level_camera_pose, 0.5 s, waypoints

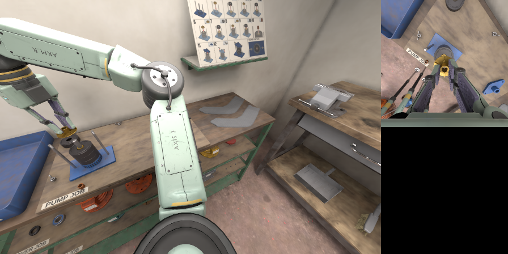R -409 267 300, 1 100 0, 36 -1 93, 18. Base. Camera 486, 0 67 74, 100 0 0
R398567325501600500536499593018 B500500500

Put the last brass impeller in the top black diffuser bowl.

R398570325500600501537499593009
